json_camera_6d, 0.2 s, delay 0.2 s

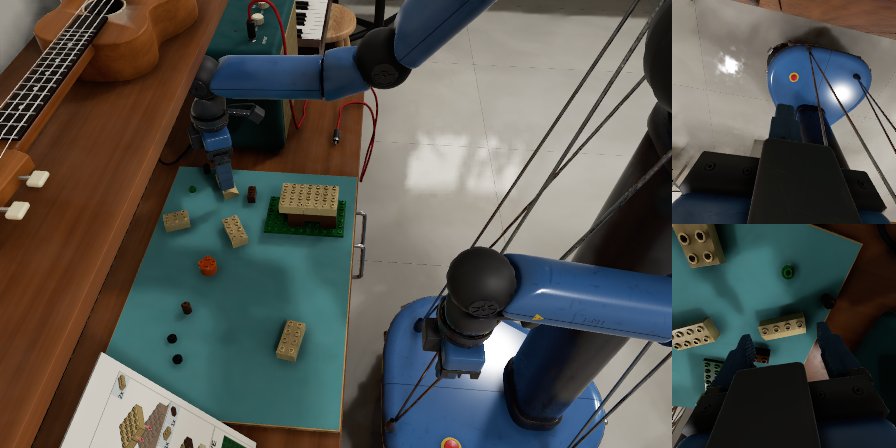R -238 -112 1081, -1 65 76, -37 -71 60, 78. L 159 209 751, -1 65 76, 7 -75 65, 0. Base. Camera 1510, 1 -65 -76
{"right": {"position": [-0.238, -0.112, 1.081], "rotation": [-0.929, 0.272, -0.250, -0.369, -0.709, 0.601], "gripper": 0.078}, "left": {"position": [0.159, 0.209, 0.751], "rotation": [-0.998, -0.059, 0.038, 0.070, -0.754, 0.653], "gripper": 0.000}, "base": [0.000, 0.000, 0.000]}

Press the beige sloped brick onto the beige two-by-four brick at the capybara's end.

{"right": {"position": [-0.235, -0.098, 1.097], "rotation": [-0.916, 0.296, -0.272, -0.402, -0.693, 0.599], "gripper": 0.078}, "left": {"position": [0.159, 0.209, 0.751], "rotation": [-0.998, -0.059, 0.038, 0.069, -0.755, 0.653], "gripper": 0.000}, "base": [0.000, 0.000, 0.000]}
